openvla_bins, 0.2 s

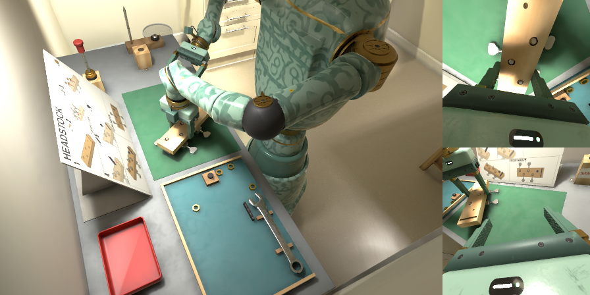R -151 -265 1035, -50 85 -17, -85 -44 29, 110. L -128 -58 916, -4 61 79, 84 45 -30, 63. Base. Camera 751, 5 -61 -79

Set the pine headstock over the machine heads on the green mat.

128 128 128 128 128 128 255 128 128 129 128 128 128 123 128 128 128
